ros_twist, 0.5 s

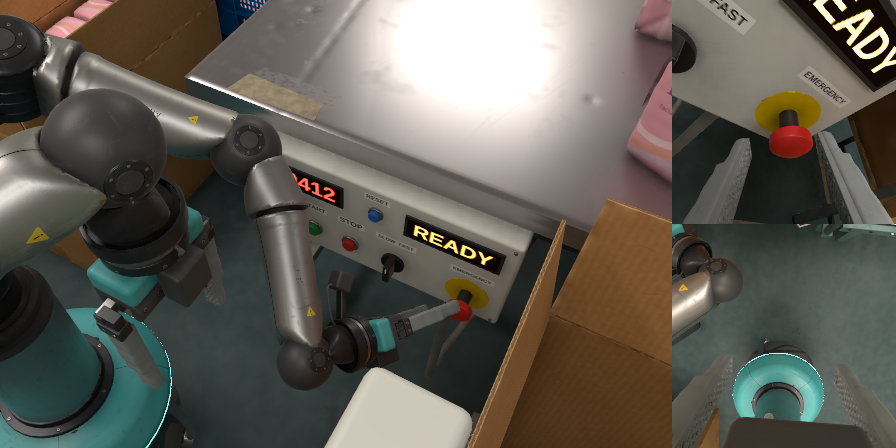R 401 15 932, 0 0 -100, 0 -100 0, 80. L 553 307 651, 44 82 -36, 65 -2 76, 52. Camera 643 -141 1415, -30 53 -79, 87 48 0

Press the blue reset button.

right_twist: {linear: {x: 0.000, y: 0.000, z: 0.000}, angular: {x: 0.00, y: 0.00, z: 0.00}}
right_gripper: {position: 0.080}
left_twist: {linear: {x: -0.187, y: -0.004, z: 0.118}, angular: {x: 0.13, y: 0.63, z: 0.08}}
left_gripper: {position: 0.001}
